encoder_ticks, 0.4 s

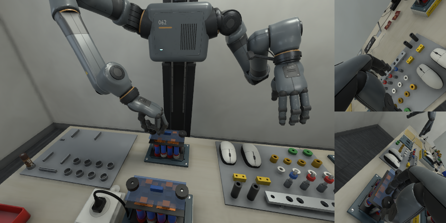R joints 106 57 -140 111 8 18 67, 467 -66 857, 1 0 -100, 3 100 0, 32, tips 17 22 124, 26 70 125, 6 71 125, -13 41 66. L joints -2 38 2 139 26 -103 10, 438 346 946, -13 27 -96, -98 11 16, 96, tips 17 13 122, 29 -106 123, 6 -107 125, -18 -107 121. Torso joints 635. Base. Camera 885 39 1190, -85 -10 -52, -11 99 -2
3258,2694,459,3308,2138,2255,2812,32,17,22,124,26,70,125,6,71,125,-13,41,66,2022,2478,2072,3627,2339,873,2165,96,17,13,122,29,-106,123,6,-107,125,-18,-107,121,635,0,0,2048

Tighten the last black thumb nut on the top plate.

3161,2559,596,3004,1828,2736,2654,31,17,23,124,25,70,125,6,71,125,-13,41,67,2019,2477,2073,3626,2339,877,2163,96,17,13,122,29,-106,123,6,-107,125,-18,-107,121,636,0,0,2048
